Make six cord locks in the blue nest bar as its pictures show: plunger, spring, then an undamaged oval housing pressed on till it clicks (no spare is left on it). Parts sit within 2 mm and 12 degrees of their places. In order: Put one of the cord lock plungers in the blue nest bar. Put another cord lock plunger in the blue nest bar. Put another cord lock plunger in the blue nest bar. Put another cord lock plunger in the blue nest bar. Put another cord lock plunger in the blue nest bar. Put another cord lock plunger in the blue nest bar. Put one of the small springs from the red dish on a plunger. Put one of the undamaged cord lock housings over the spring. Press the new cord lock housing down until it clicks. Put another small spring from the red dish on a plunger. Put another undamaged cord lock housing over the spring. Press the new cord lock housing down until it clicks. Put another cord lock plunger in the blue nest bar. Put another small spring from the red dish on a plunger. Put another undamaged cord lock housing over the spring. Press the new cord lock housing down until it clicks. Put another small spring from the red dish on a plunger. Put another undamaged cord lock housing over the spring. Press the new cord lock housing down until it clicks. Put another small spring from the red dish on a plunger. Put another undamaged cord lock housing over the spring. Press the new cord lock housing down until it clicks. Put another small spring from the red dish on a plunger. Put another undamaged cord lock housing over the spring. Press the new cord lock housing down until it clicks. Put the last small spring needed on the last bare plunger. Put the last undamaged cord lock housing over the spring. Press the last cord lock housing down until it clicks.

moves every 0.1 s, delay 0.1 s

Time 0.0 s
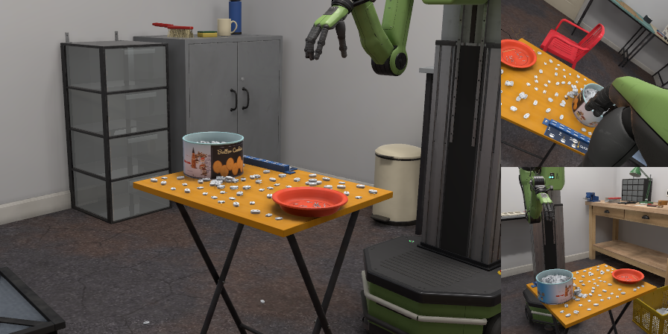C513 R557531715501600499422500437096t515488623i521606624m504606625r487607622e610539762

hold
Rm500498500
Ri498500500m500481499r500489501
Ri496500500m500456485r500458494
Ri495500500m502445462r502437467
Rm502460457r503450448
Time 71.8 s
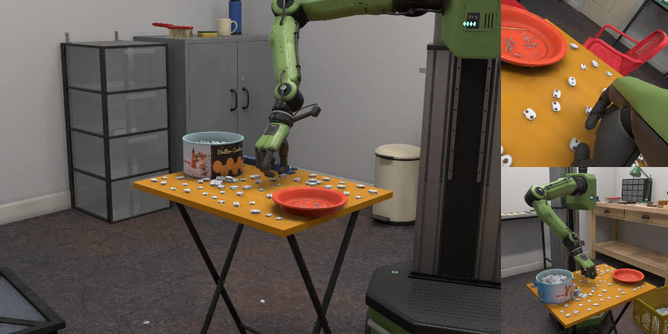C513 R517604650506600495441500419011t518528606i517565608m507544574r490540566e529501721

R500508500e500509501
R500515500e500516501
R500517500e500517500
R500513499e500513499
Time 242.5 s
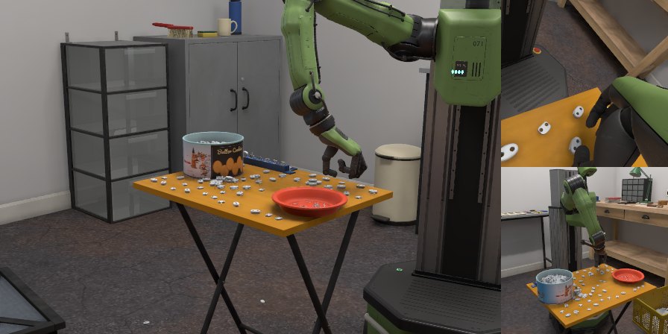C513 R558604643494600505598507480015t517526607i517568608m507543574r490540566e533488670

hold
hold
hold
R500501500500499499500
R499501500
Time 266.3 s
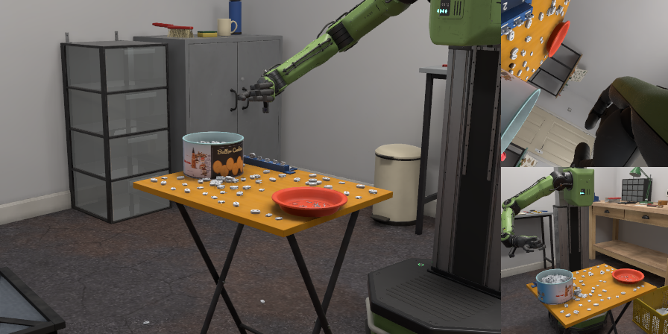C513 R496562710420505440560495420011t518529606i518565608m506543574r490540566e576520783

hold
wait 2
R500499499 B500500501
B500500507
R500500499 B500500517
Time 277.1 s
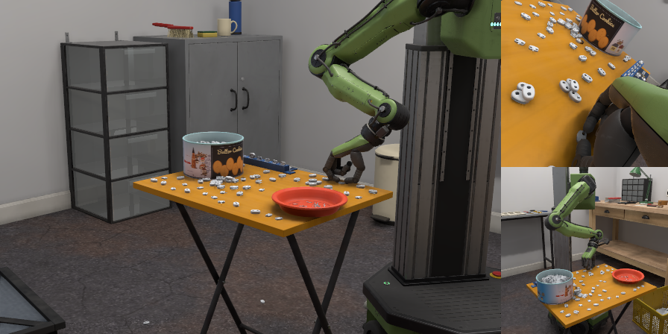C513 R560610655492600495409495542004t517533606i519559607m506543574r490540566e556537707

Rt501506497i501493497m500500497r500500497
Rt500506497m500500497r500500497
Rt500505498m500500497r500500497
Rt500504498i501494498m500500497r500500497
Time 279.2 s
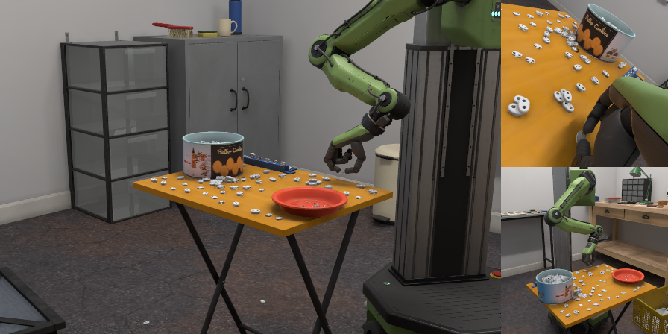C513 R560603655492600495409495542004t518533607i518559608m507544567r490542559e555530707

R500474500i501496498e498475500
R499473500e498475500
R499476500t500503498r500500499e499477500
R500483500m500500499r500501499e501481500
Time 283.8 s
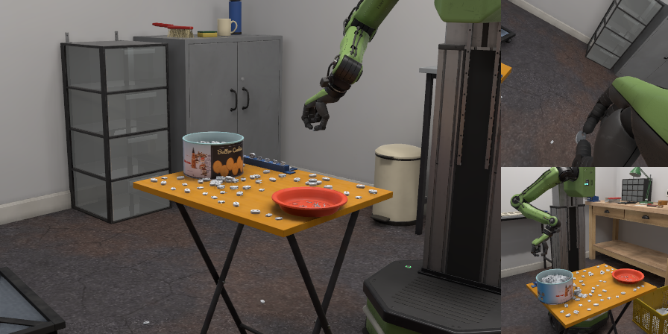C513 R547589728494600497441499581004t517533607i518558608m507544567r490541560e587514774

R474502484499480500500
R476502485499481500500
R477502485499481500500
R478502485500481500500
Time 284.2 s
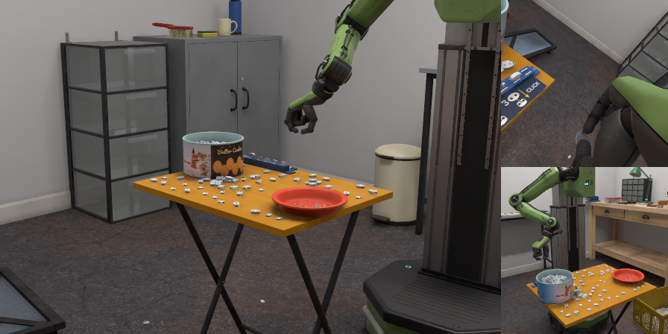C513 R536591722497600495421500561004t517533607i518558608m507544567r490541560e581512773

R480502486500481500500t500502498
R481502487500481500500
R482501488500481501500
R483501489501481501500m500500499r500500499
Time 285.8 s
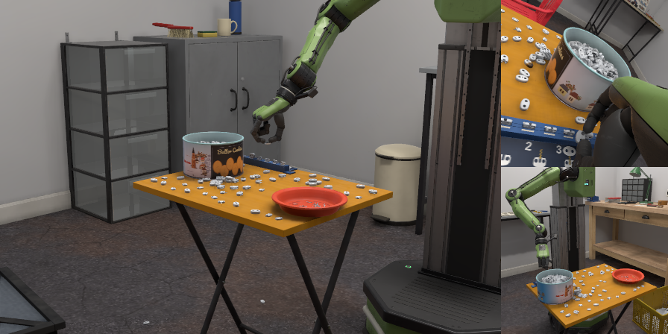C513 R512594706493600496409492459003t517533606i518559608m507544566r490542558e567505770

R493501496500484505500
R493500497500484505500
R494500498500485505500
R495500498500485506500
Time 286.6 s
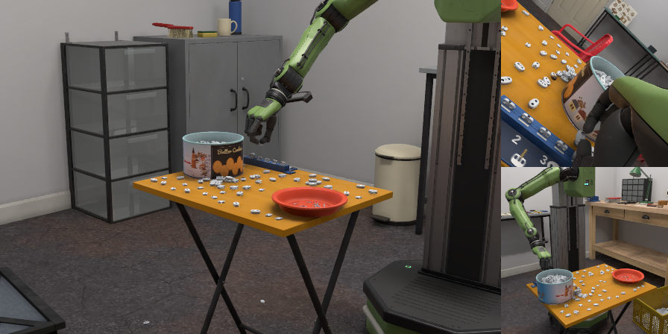C513 R506594704480598491439481423003t517533606i518559608m507544566r490542558e565504769

R496498500499486508500
R495497500499486509500
R495497500499487509500
R495496501499487510500
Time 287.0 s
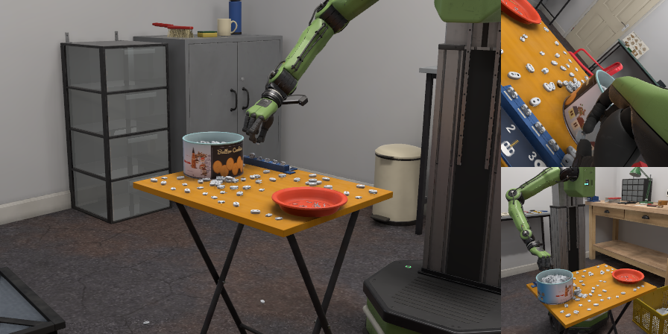C513 R503593703471595485460474412003t517533606i518559608m507544566r490542558e565505769

R495495501499487510500
R495494501498487511500
R495494501498488511500
R495493501498488512500
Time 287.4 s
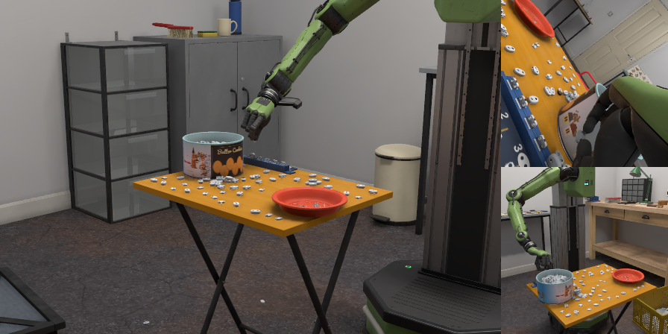C513 R501591703461589477482468407003t517533606i518559608m507544566r490542558e565506768

R496492501498488512500
R496492502497488512500
R496491502497489513500
R496490502497489513500
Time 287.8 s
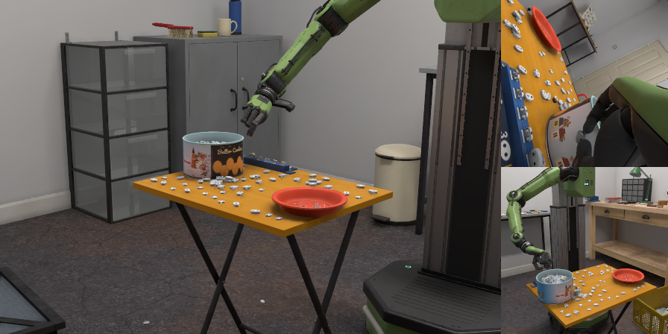C513 R498588704451580466505464407003t517533606i518559608m507544566r490542558e565507767

R497489503497489513500
R498488503497489514500
R498488503497489515500
R498487504497490515500
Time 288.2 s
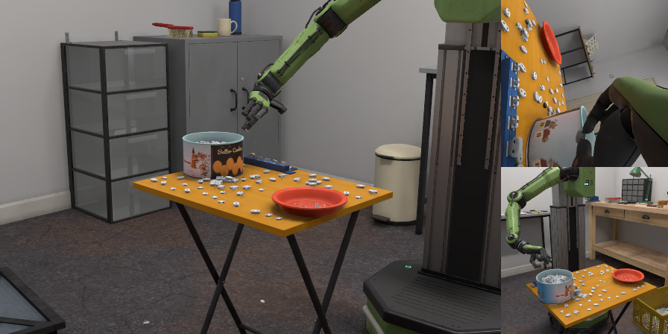C513 R497583704443568454527463411003t517533606i518559608m507544566r490542558e564508766

R498485504496490515500
R499484504496490515500
R499484504496490516500
R499483505496491516500
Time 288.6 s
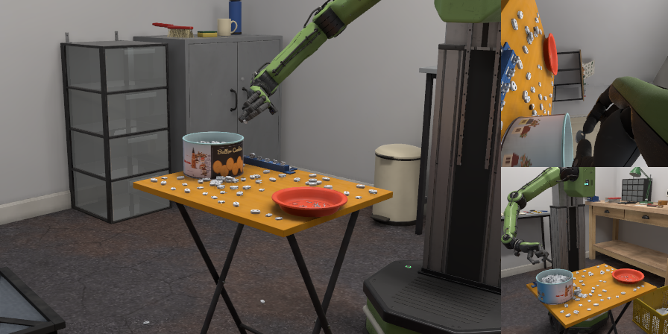C513 R496576706437552442548467419003t517533606i518559608m507544566r490542558e563508765

R500482505496491516500
R501482505496491516500
R501482505495491517500t501502499
R501481506495492517500
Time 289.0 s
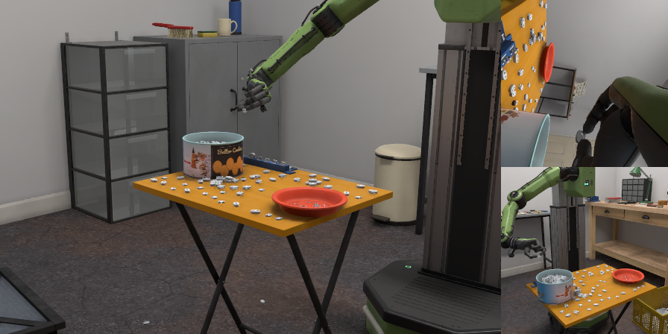C513 R496568707436533431566477428003t517533606i518559608m507544566r490542558e561507764

R501480506495492516500
R501482505496493514500
R501485504496494512500
R501488503497496510500
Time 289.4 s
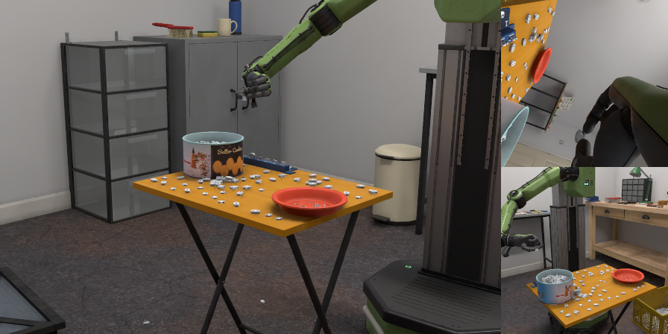C513 R496559710439513422578489438004t518533606i519559608m507544566r490542558e560506763

R501492503498497507500
R501495501t499501499
hold
hold
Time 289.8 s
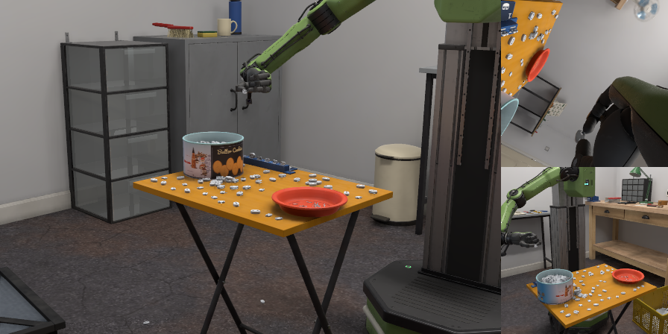C513 R497555711442505419581496442004t518533606i519559608m507544566r490542558e559505763

Rm500500501r500499501
hold
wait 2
R500500501
hold
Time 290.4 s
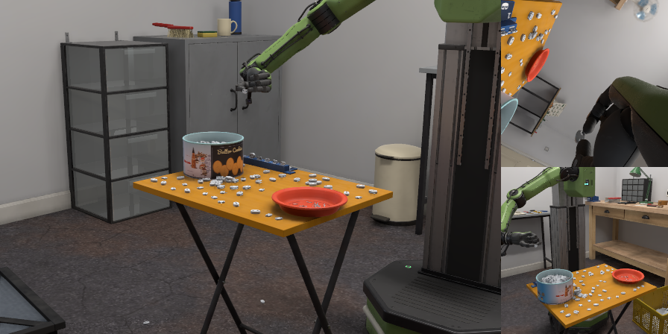C513 R497555711442505419581496442004t517533607i519558608m507544567r490541559e559505763

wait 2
R501501500
R501505500e500506500
R500511500e500512500
R500518500e500518500
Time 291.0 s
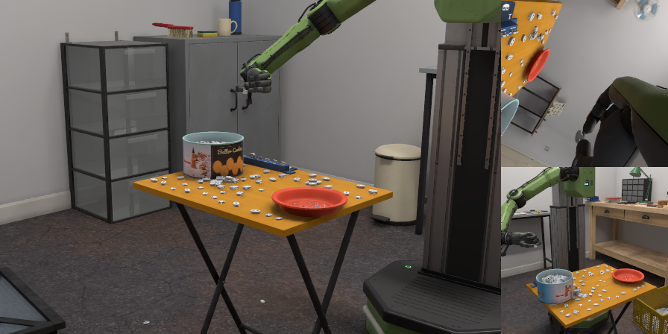C513 R497556711442505419581496442004t517533607i519558608m507544567r490541559e559506763

R499523500e501522500
R500528499e502525500
R500527499e502524500
R499525500e501523500
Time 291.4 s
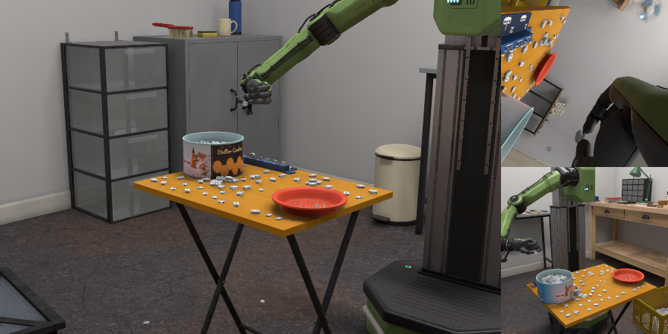C513 R497566711441505419581496441004t517533607i519558608m507544567r490541559e559515763

R499523500e500522500
R499524500e500523500
R499523500e500522500
R499524500e500523500
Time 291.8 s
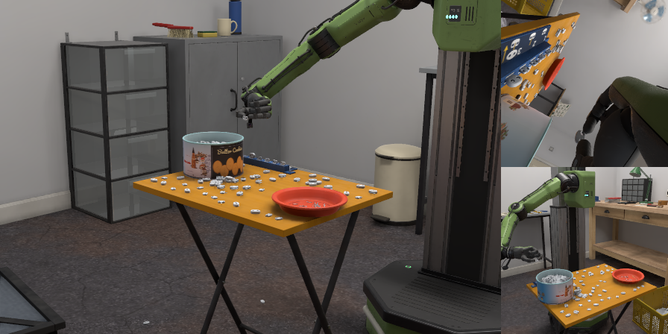C513 R497576711441505419581496441004t517533607i519558608m507544567r490541559e559525763

R499523500e500522500
R500523500e500523500
R499524500e500523500
R499525500e501523500
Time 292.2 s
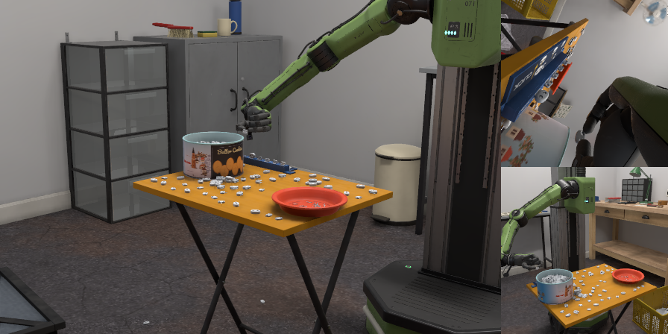C513 R497586711441505419581496441004t517533607i519558608m507544567r490541559e559535763

R499524500e500523500
R500520500e499521500
R500515500e498518500
R499508500e499511500
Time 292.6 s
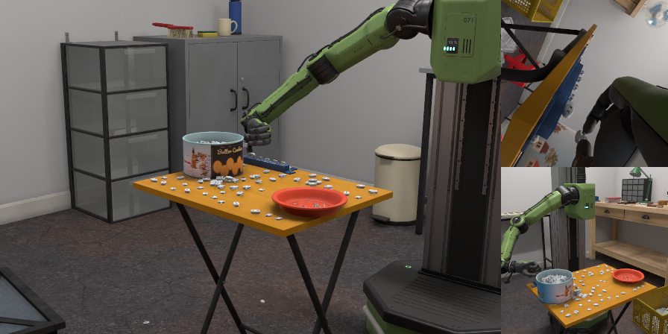C513 R497595711442505419581496441004t517533607i519558608m507544567r490541559e559545763

Re499504500
R501500499
hold
hold
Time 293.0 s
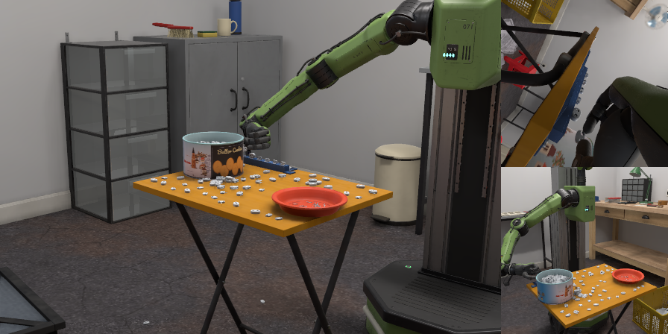C513 R496597711442505419581496442004t517533607i519558608m507544567r490541559e559547763

hold
R500503500499501500500
R500505500499502499500
R500507500499503498500
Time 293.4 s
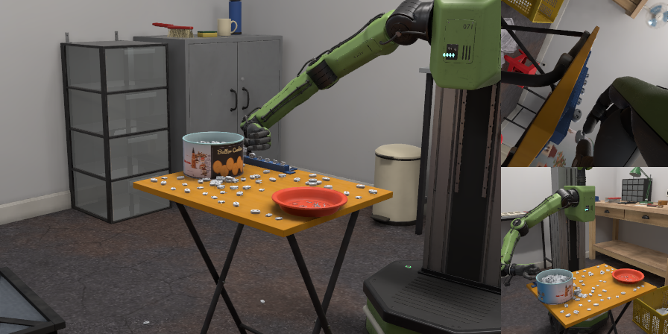C513 R497598711441504419581495441004t517533607i519558608m507544567r490541559e559548763

R500506500499503498500
R500504500
hold
hold
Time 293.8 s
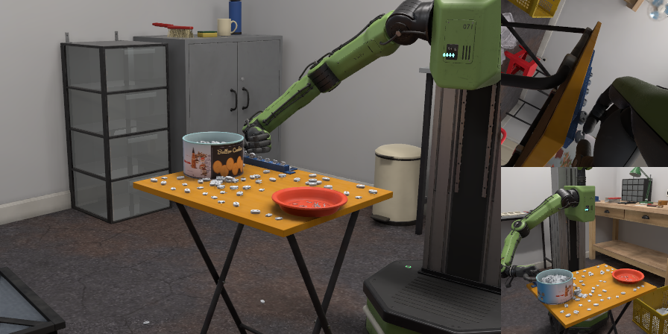C513 R496600711439505421578493438004t517533607i519558608m507544567r490541559e560550762

hold
R501498500
R501494500e500496500
R500491500e500492500
R501493500
hold
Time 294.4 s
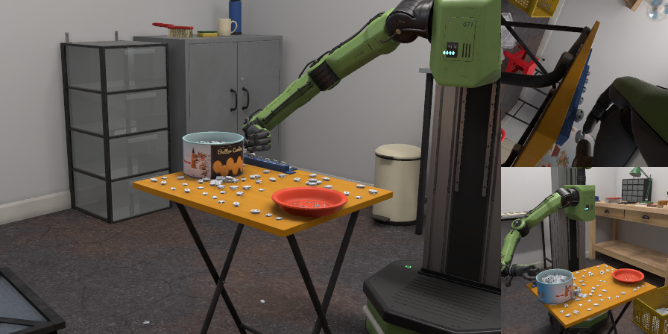C513 R496598711439505421579493439004t517533607i519558608m507544567r490541559e560548762

R500500500
hold
hold
hold
R500502500500501500500
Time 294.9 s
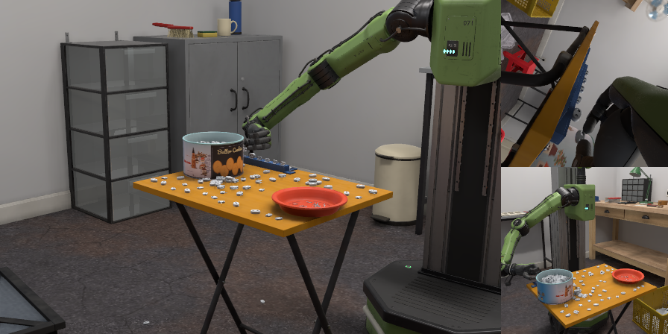C513 R496598711439505421579493439004t517533607i519558608m507544567r490541559e560548762

R501505499499502499500
R501506499499503499500
R500506500500503499500
hold
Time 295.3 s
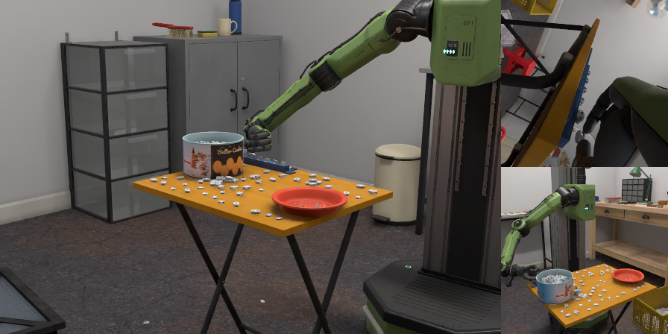C513 R497599711437505422577491437004t517533607i519558608m507544567r490541559e561550762

hold
hold
R500501499
R500503499
R501505500
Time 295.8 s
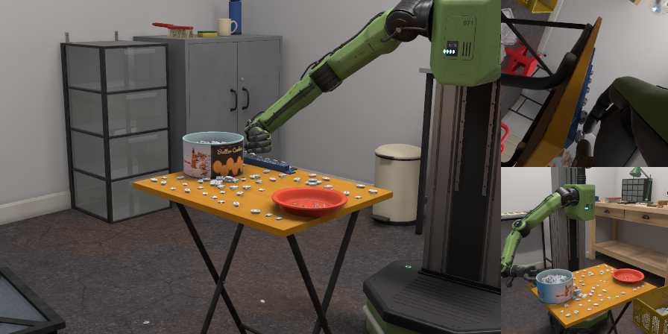C513 R496600711436505423576491436004t517533607i519558608m507544567r490541559e561550762

hold
R500501500
hold
hold
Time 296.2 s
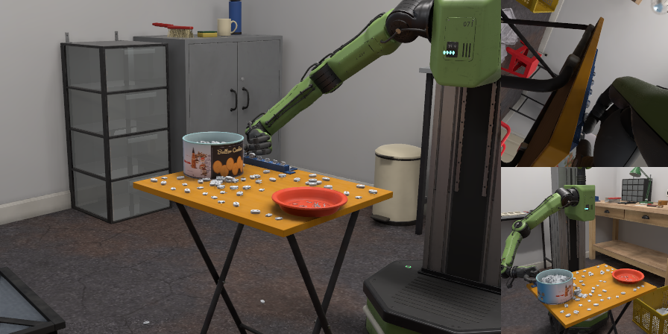C513 R497602711436505424576491436004t517533606i519558608m507544567r490541559e562551762

hold
Ri500497499
Ri500499500
Rt500499500i500501500
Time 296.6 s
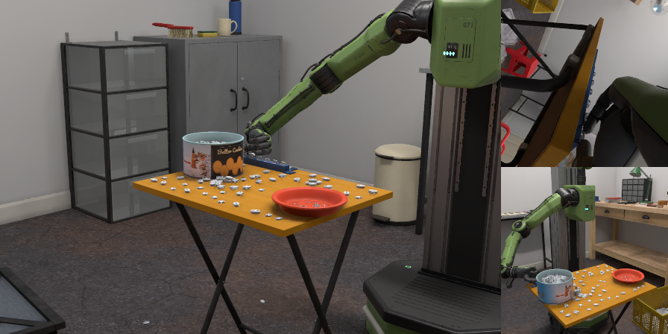C513 R496602711436505423576491436003t517533606i518558608m507544567r490541559e561551762

Rt500497501i500502500
Rt500497501i500503500
Rt500499500m500500503r500499503
Ri500502500m500500505r500499504
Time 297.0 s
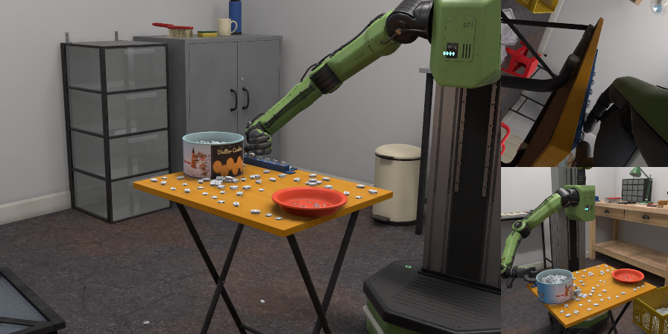C513 R496602711436505423576491436007t517531607i518560608m507544567r490541559e561551762

R501497501500499500500m500500505r500499505
R501494502500498500500m500500504
R501491502500496500500r500500502
R501490501499496500500r500500501
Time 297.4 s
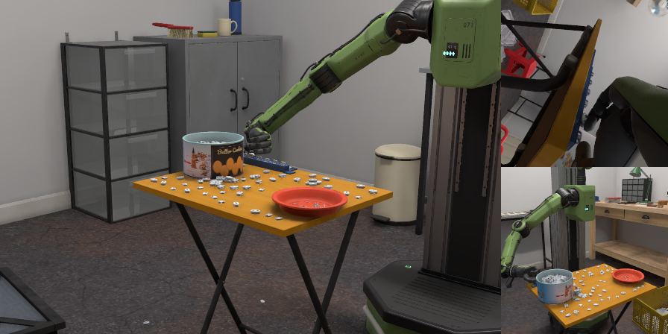C513 R497601711437505422577491437007t517531607i518562608m507544572r490540565e561551762

R501493501r500500501
R501498500500499500500m499500501
hold
R500500500
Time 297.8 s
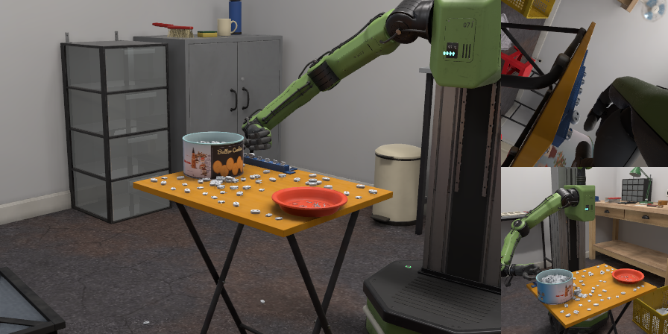C513 R497598711440505420580491440007t517531607i518562608m506544574r490540566e560549762

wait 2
R500498500
R500493500e500494500
R500487500e500487500
R501480500e500481500
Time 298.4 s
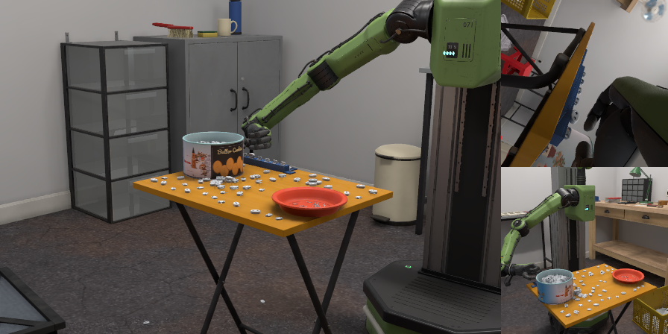C513 R497597712441505420580491440007t517531607i518562608m506544574r490540566e560548762

R501475500e499477500
R501471500e498475500
R501472499e498475500
R501474499e499476500
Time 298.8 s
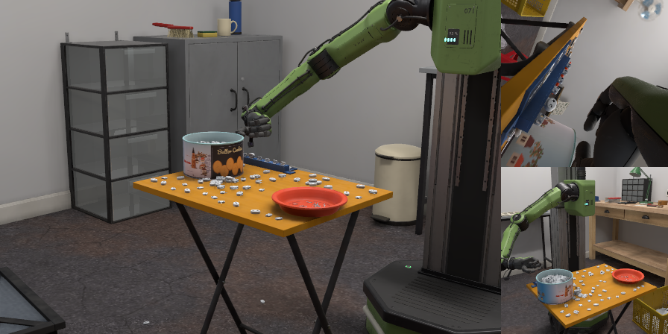C513 R497587712441504419580491441007t517531607i518562608m506544574r490540566e559539762

R501476500e500477500
R501475500e500477500
R502477500e500478500
R502475500e500477500
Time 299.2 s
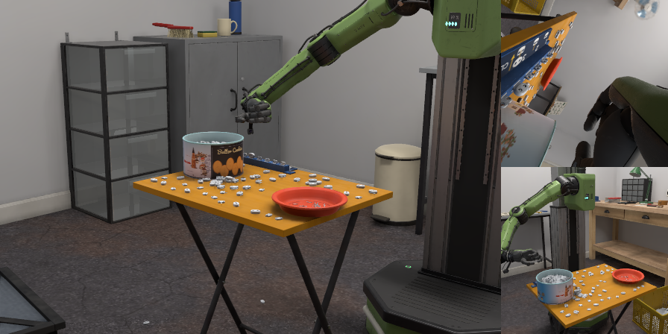C513 R497577712441504419580491441007t517531607i518562608m506544574r490540566e559528762

R501476500e500478500
R501475500e500477500
R501476499e500478500
R501479500e501479500
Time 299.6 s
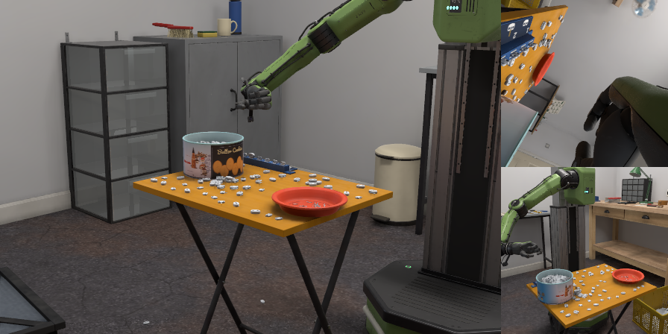C513 R497567712441504419580491441007t517531607i518562608m506544574r490540566e559518762

R501485500e502483500
R501493500e502491500
hold
hold
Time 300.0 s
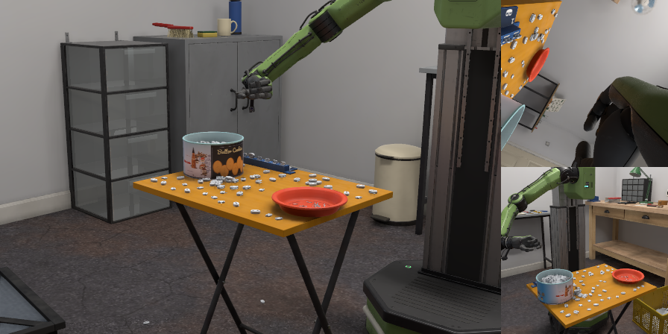C513 R497560712440505420580491440007t517531607i518562608m506544574r490540566e560511762

hold
hold
B500500501
B500500508
B500500521
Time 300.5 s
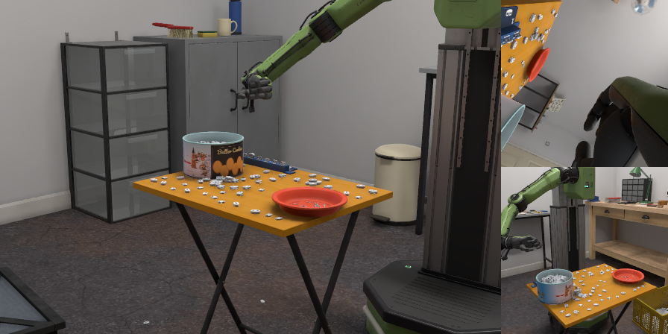C513 R497561711440505420580491440007t517531607i518562608m506544574r490540566e560512762

R500499499 B500500536
R500499498 B500500548
B500500558
R501500498 B500500566
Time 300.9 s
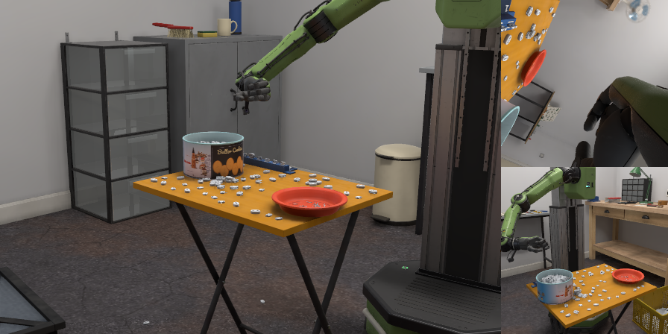C513 R496560697448505415585491448007t517531607i518562608m506544574r490540566e554511753

B500500573
B500500576
B500500577
B500500576
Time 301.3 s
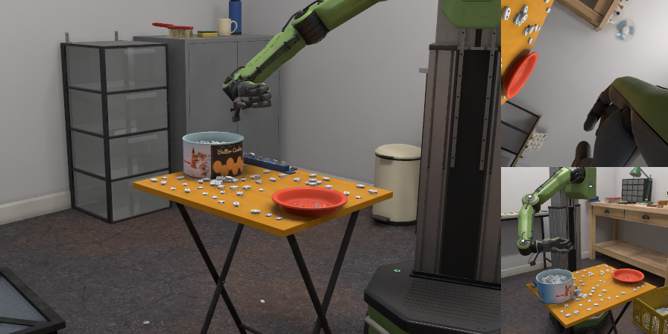C513 R499561663467505406594491467007t517531607i518562608m506544574r490540566e544511731

B500500573
B500500567
B500500558
B500500548
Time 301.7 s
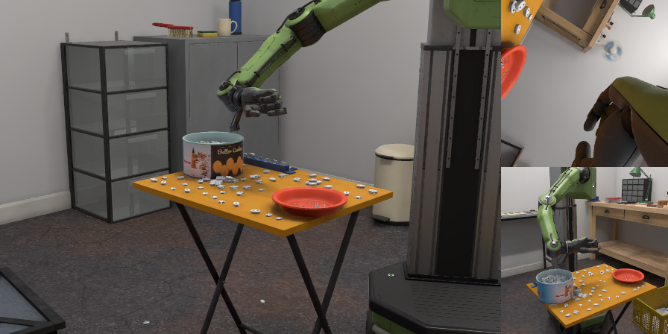C513 R510561631488505401599491488007t517531607i518562608m506544574r490540566e539511707

R500499501 B500500535
B500500522
R499500501 B500500509
R499500502
